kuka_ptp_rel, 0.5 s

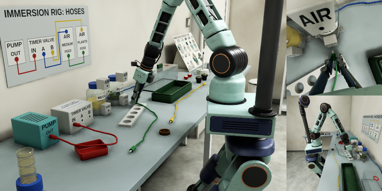R joints 34 30 -2 122 44 10 -61, 459 -267 37, 35 -11 -93, -29 -96 1, 13. Torso joints 368. Base. Camera 111 1126 495, 20 -94 -29, -98 -21 -1

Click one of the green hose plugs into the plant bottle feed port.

PTP_REL {A1 -1.45, A2 1.58, A3 -1.41, A4 -3.05, A5 -0.77, A6 1.06, A7 1.41}
GRIP(0.0)
